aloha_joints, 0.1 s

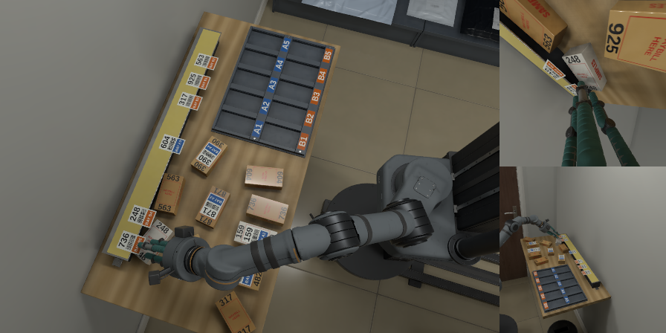R joints -60 39 47 56 -51 46 133, 792 262 16, 73 -15 -67, -65 14 -75, 26. Torso joints 606. Camera 516 374 1028, 3 -34 -94, -99 -10 0
[-1.054, 0.685, 0.825, 0.982, -0.889, 0.811, 2.319, 0.21, 0.606]

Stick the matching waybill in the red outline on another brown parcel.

[-1.029, 0.662, 0.856, 0.951, -0.886, 0.810, 2.316, 0.21, 0.606]
